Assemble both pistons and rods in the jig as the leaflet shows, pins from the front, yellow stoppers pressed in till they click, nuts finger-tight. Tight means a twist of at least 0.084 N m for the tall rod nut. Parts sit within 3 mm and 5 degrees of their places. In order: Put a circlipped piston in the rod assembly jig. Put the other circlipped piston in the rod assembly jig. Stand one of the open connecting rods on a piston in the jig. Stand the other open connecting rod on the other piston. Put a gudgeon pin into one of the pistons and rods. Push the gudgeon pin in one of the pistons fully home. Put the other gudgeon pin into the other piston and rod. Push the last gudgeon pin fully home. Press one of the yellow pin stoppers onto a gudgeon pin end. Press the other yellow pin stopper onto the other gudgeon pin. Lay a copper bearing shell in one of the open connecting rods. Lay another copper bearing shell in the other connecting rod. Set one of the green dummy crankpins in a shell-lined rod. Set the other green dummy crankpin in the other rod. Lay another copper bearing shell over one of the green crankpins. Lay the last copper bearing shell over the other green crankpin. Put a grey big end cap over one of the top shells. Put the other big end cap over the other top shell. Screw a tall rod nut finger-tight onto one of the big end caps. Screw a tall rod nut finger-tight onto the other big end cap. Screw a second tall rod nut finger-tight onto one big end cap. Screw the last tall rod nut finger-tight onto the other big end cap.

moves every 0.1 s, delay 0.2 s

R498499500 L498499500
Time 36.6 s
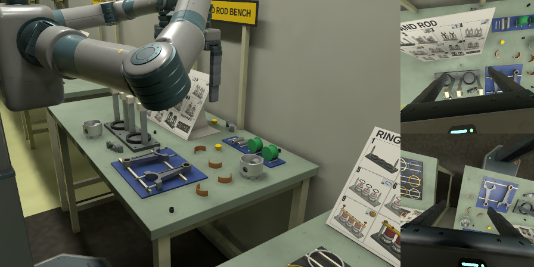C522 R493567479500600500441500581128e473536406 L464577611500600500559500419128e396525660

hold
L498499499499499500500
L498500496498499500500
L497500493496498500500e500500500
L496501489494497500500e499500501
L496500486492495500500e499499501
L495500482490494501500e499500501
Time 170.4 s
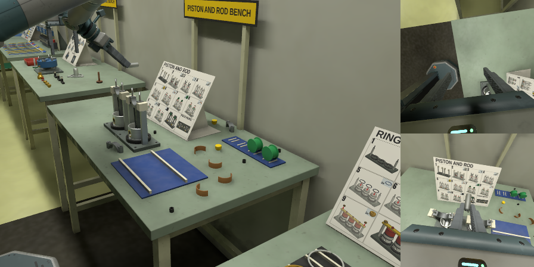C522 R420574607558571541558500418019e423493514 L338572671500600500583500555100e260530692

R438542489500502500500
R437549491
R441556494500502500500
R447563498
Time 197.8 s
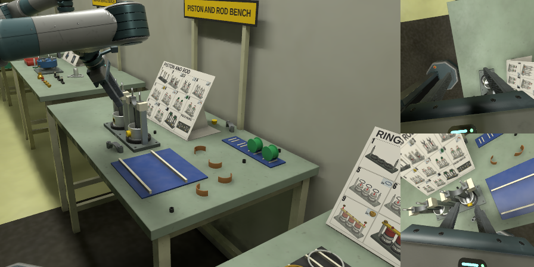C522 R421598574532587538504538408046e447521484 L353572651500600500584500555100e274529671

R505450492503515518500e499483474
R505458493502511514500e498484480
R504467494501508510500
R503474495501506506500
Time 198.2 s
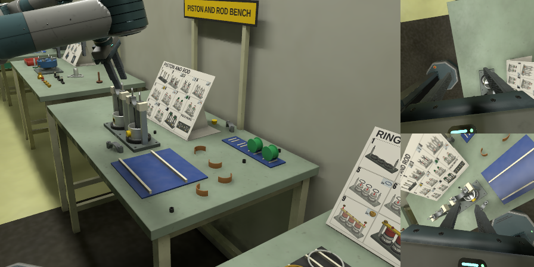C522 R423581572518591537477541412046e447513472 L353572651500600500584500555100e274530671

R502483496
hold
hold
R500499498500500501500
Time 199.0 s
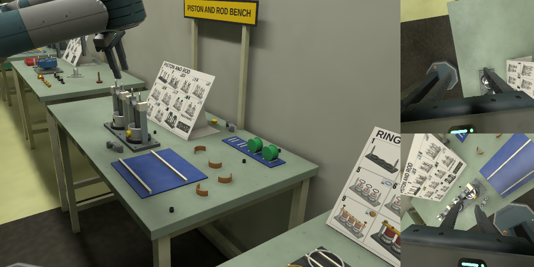C522 R425573571514592537468539414046e447509467 L353572651500600500584500555100e274530671

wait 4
B502499500
B507497500
B514494501
B522491501
R503501499500500500500 B530488501
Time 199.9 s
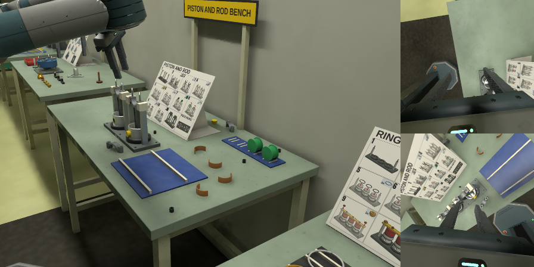C522 R426573571514592537468539414046e450509468 L354572651500600500584500555100e277530672

B537485501
B543483501
B547481501
R499499498 B551479502
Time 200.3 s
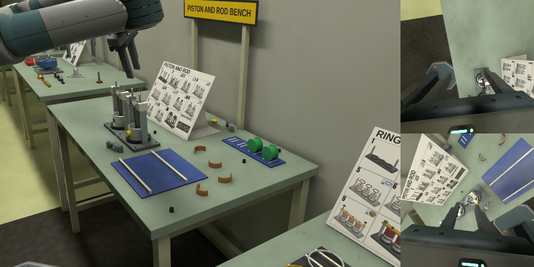C522 R440573574514592537468539414046e465509471 L368572654500600500583500555100e292530674

B554478502
B556477502
B556477501
B555477502
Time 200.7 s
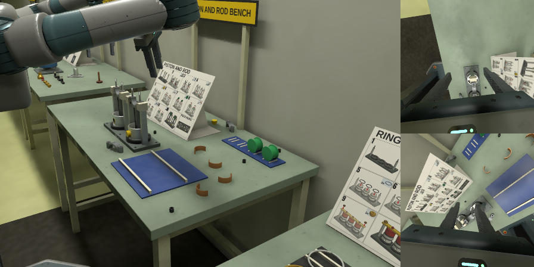C522 R459573578514592537469539413046e483509474 L387572657500600500583500556100e309530677

B554478502
B551479502
B547481501
B542483501
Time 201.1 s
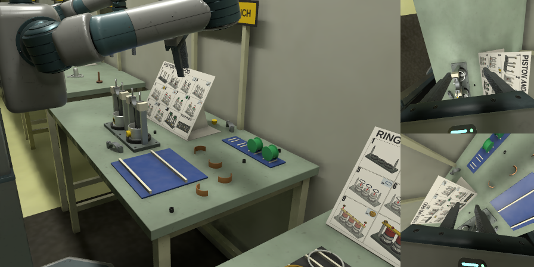C522 R484573583513592537469539413046e507509479 L411572662500600500583500556100e332530681

B537486501
B530488501
B523491501
B515494501
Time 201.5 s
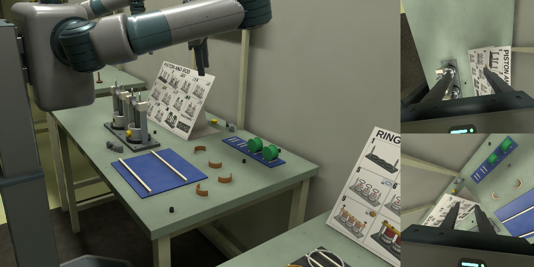C522 R505573587513592537470539413046e530509484 L431572666500600500583500556100e353529686

B507497500
hold
hold
hold
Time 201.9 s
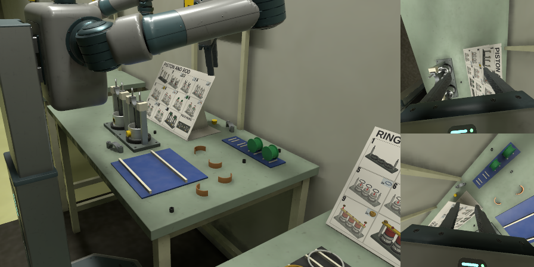C522 R510573588513592537470539413046e534509485 L437572667500600500583500556100e357529686

hold
hold
hold
hold
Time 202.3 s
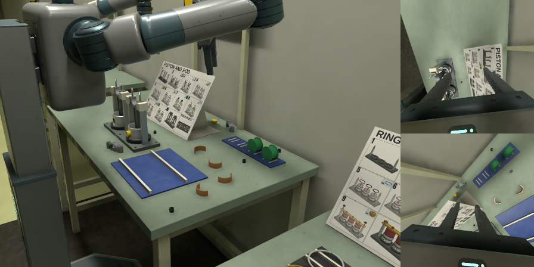C522 R509573588513592537470539413046e534509485 L436572667500600500583500556100e357530686

hold
hold
hold
hold
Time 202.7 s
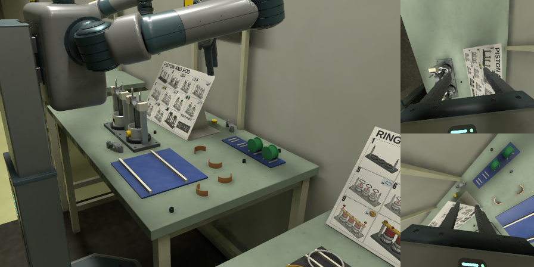C522 R510573588513592537470539413046e534509485 L436572667500600500583500556100e358530686

R502507497501502502500
R505516495503504503500
R508529492505507507500
R512539490508511510500
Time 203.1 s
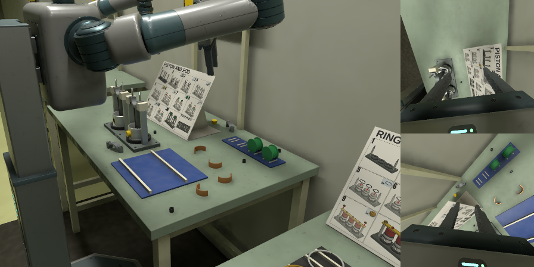C522 R510574588513592537469539413046e534510484 L437572667500600500583500556100e358530686

R515551488510516516500
R517559487513521521500
R519565489514524526500e501565454 Le503501500
R520566495515526530500e497564458
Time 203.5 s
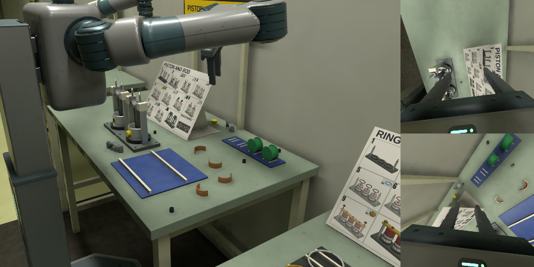C522 R514586586507590543454541421046e537524475 L437572667500600500583500556100e358530686

R520562510514527532500
R520555527513526534500
R517542545511524533500
R514530556509521530500
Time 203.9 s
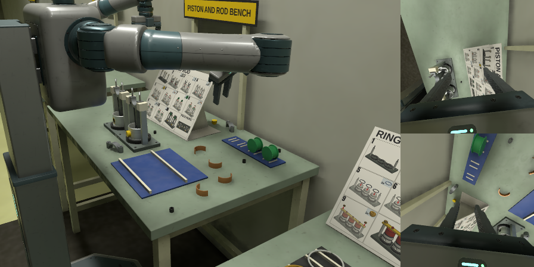C522 R519604585495584553427533440046e536539466 L437572667500600500583500556100e358530686

R509520559507517525500
R505514555505513519500
R502512549503508513500
R499511544502505507500
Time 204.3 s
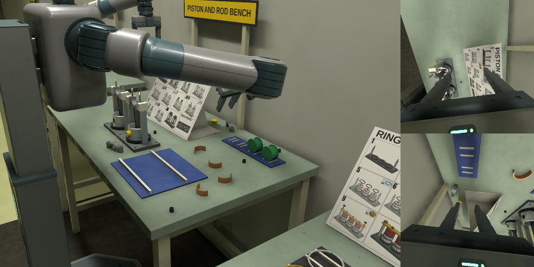C522 R524616600482575564408510462046e535553472 L437572667500600500583500556100e358530686

R498511541e495513541
R496513540e494511541
R496515538501501500500e493511541
R495517537e492512541
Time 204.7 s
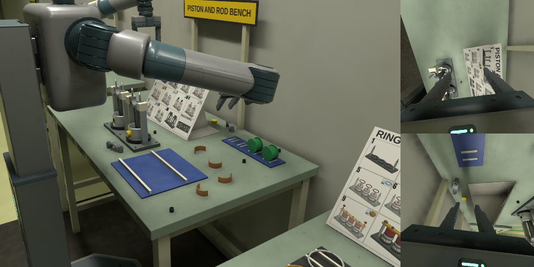C522 R524620614478571567405500468046e534559485 L437572667500600500583500556100e358530686

R494520535e490514539
R493522532
R492524529
R492524525
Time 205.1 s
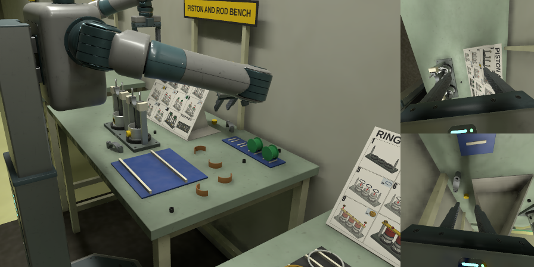C522 R522626628478571567405500469046e531564500 L437572667500600500583500556100e357529686

R492521521
R494517516
R496510510
R498505504500500500500
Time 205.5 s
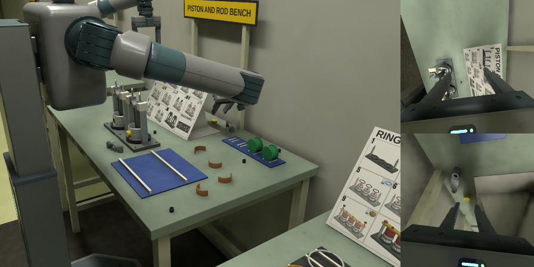C522 R520633635478571567405500469046e528568506 L437572667500600500583500556100e357529686

hold
hold
hold
hold
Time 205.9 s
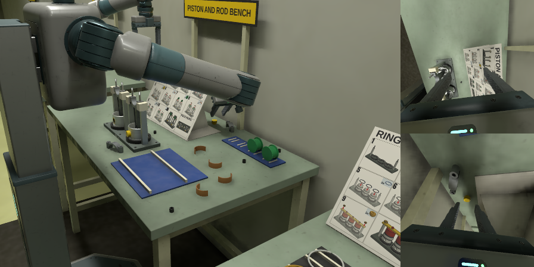C522 R519636637478571567405500469046e526570509 L437572667500600500583500556100e357529686

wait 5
R500498499
hold
hold
R498503503
R497508508
R495514515
R494518520
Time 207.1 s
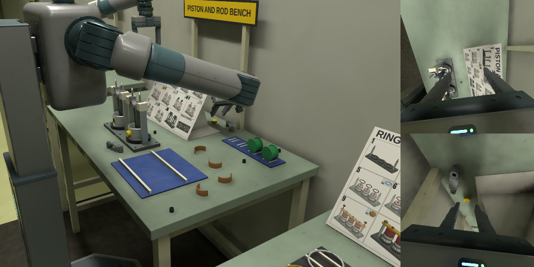C522 R519636638478571567405500469046e526570509 L437572667500600500583500556100e357529686

R494520521
R494520519
R495516514
R496511511
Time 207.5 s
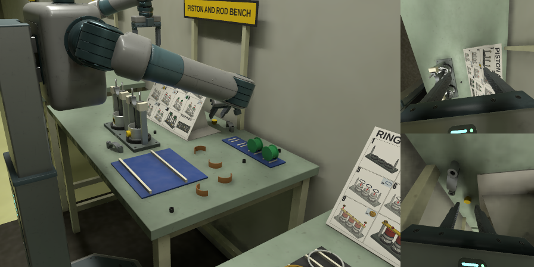C522 R518642644477571567405499469046e521575517 L436572667500600500583500556100e357529686

R497507506
hold
hold
hold
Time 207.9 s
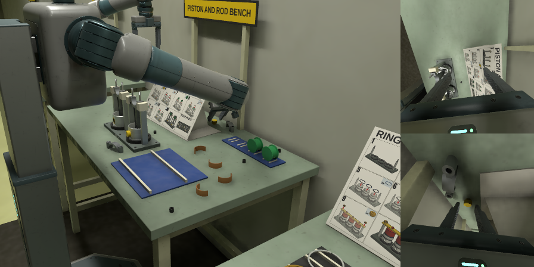C522 R516646648478571567405499469046e519576520 L437572667500600500583500556100e358529686

hold
R499498499500500500460
R499498499500500500460
R499498499500500500468
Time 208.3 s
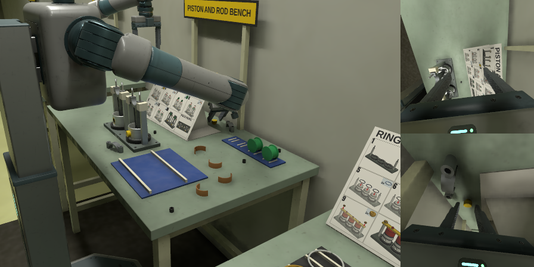C522 R516646648478571567405500469045e519577521 L437572667500600500583500556100e358529686

hold
hold
R500499498
Re500498502
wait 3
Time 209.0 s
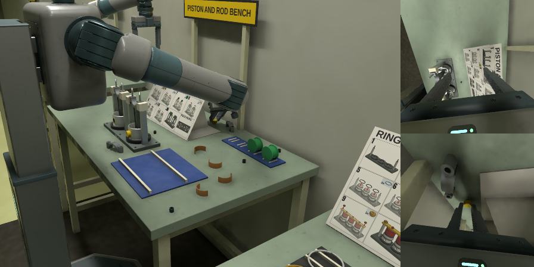C522 R516646648478571567405500469025e519576521 L436572667500600500583500556100e358529686

hold
R501491492
R503484485
R506476478
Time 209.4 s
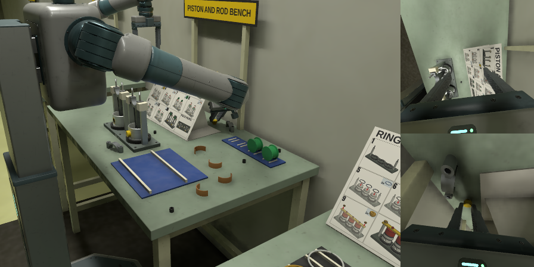C522 R516646648478571567405500469025e519576521 L437572667500600500583500556100e358529686

R507471473
R508469470
R508468468
R508467468
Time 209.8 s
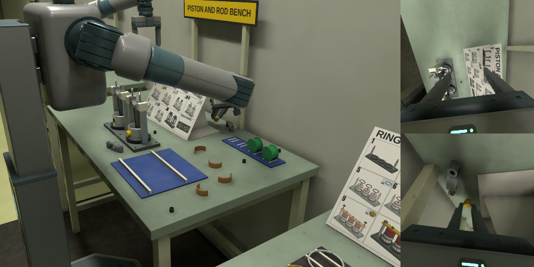C522 R519639641478571567405500469025e525571513 L437572667500600500583500556100e358529686

R508468467e515479469
R508469466e513481468
R507471464e512482466
R506474462e510486464
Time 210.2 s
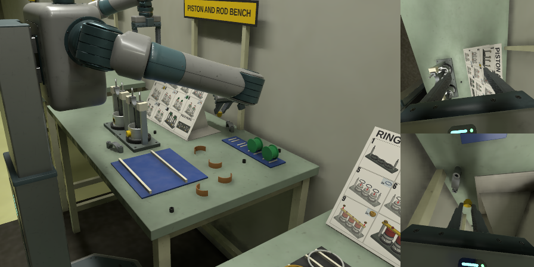C522 R522629632478571567405500469025e530565502 L437572667500600500583500556100e357529686

R505477460e509487463
R504479459
R502482458500499500500
R501483457500498498500
